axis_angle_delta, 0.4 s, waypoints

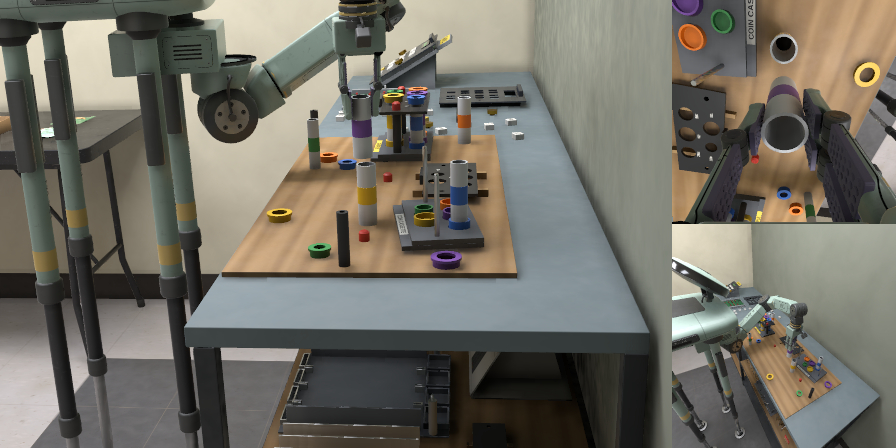R 478 -289 205, 0 3 -100, -100 -4 0, 32. Base. Camera 385 -1836 502, 2 95 -31, 100 -4 -5

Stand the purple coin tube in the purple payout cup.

position: 7.7 -5.6 -0.5; rotation: 1.00 -0.01 0.01 2.8; gripper: 0.0
base: 0.0 0.0 0.0
